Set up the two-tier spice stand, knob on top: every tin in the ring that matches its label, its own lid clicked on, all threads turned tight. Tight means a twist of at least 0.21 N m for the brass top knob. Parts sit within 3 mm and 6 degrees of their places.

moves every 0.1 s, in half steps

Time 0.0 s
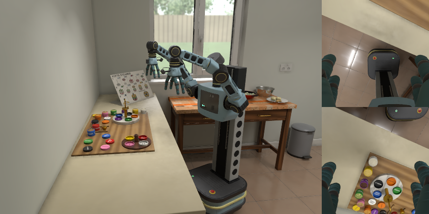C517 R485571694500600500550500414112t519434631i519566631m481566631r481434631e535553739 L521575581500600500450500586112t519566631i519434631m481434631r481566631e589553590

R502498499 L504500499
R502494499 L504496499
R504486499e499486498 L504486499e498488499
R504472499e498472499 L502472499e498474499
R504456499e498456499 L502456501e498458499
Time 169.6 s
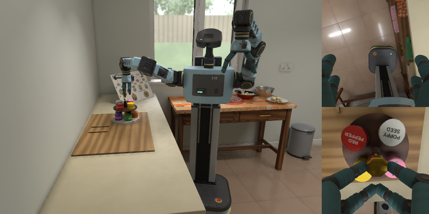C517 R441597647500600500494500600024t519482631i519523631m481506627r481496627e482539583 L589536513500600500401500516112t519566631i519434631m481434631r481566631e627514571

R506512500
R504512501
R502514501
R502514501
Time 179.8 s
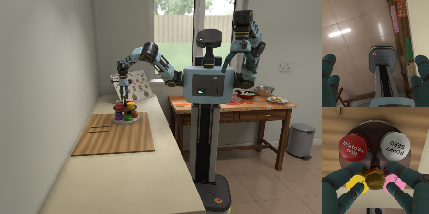C517 R436602647500600500484500599035t519474631i519526631m481526631r481474631e485521595 L589536513500600500401500516112t519566631i519434631m481434631r481566631e627514571

Rt500501500i500498500m500499500r500501500
Rt500505500i500495500m500495500r500504500
R501498502i500495500
Rt500505500i500495500m500495500r500504500
Rt500505500i500495500m500495500r500504500
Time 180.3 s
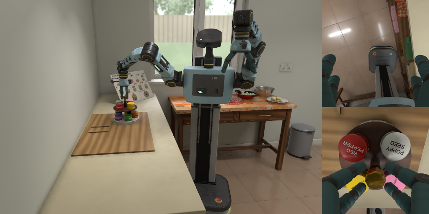C517 R436602647500600500484500599026t519479631i519521631m481521631r481478631e485521595 L589536513500600500401500516112t519566631i519434631m481434631r481566631e627514571

Rt500505500i500495500m500495500r500504500
Rt500505500i500495500m500495500r500504500
Rt500505500i500495500m500495500r500504500
Rt500505500i500495500m500495500r500504500
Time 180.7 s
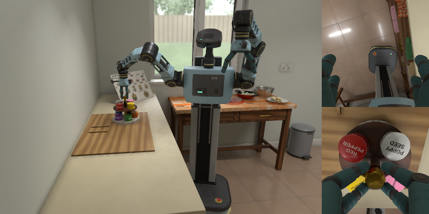C517 R436602647500600500484500599014t519485631i519516631m481516631r481482631e485521595 L589536513500600500401500516112t519566631i519434631m481434631r481566631e627514571

Rt500505500i500495500m500495500r500504500
Rt500505500i500495500m500499500r500504500
Rt500505500i500495500r500504500
Rt500501500i500495500m500501500r500499500
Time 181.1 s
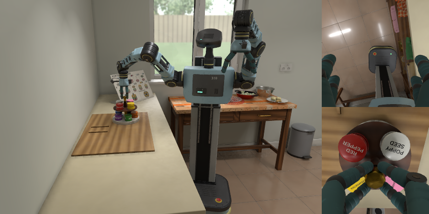C517 R436602647500600500484500599004t519490631i519511631m481515632r481485631e485521595 L590536513500600500401500516112t519566631i519434631m481434631r481566631e627514571

Rt500499500i500494500
Rt500502499i500497499m500496499r500502499
Rt500512495i500485492m500483493r500517494
Rt500518491i500476485m500474487r500526488
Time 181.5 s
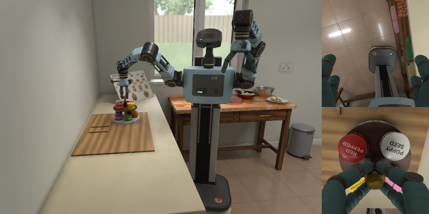C517 R436602647500600500484500599000t519492631i519507631m481513631r481486631e485521595 L589536513500600500401500516112t519566631i519434631m481434631r481566631e627514571

Rr500525488
R502498501500504500500
R502498501500512500500t499513493
R502498501500522500500
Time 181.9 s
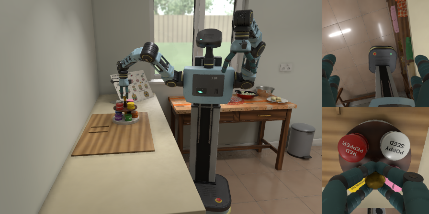C517 R436602647500600500486500599000t520495629i519506630m481511630r481489630e485522595 L590536513500600500401500516112t519566631i519434631m481434631r481566631e627514571

R502498501500544500500
R502498501500568500500t499515492i500476485m500475486r500525486
R502498501500594500500t499513493i500479487m500478488r500522488
R502498501500616500500
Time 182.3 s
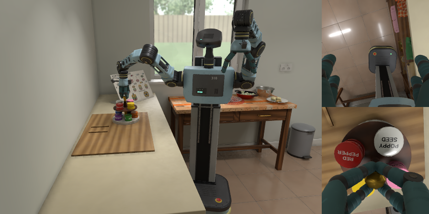C517 R436602647501600500519500598000t519495629i519506630m481511630r481489630e484525592 L589536513500600500401500516112t519566631i519434631m481434631r481566631e627514571

R502498501500630500500t499515492i500476485m500475486r500525486
R502498501500636500500t499517491i500473482m500472484r500527484
R502498501500638500500t499519489i500470479m500470481r500530481
R502498501500640500500t499518489
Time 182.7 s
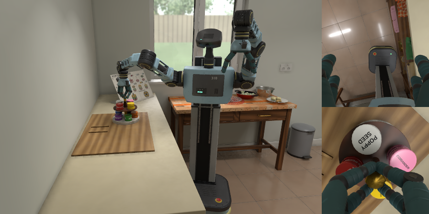C517 R436602647501600500580500560000t519496629i519506630m481510630r481490630e481532588 L589536513500600500401500516112t519566631i519434631m481434631r481566631e627514571

R502498501500640500500
R500498500500640500500
R500498500500640500500
R500498500500640500500
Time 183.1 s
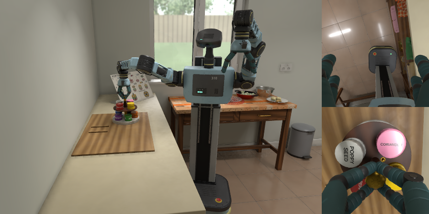C517 R436603647500600499599499485000t519496629i519506630m481510630r481490630e479539585 L590536513500600500401500516112t519566631i519434631m481434631r481566631e627514571

R500498500500640500500
R500498500500640500500
R500498500500640500500
R498498499500640500500
